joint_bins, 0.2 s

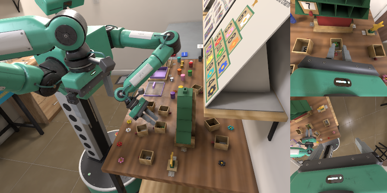R joints -14 129 31 112 -50 87 -144, 460 -351 400, 0 0 -100, 0 -100 0, 110. L joints 88 1 -117 119 34 -97 128, 469 -64 67, 76 1 -65, 1 -100 -1, 24. Torso joints 609. Base. Camera 781 -629 697, -41 69 -59, 90 41 -14

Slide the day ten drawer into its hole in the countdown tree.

128 127 128 128 128 128 128 255 139 147 132 132 146 180 84 56 128 128 128 128
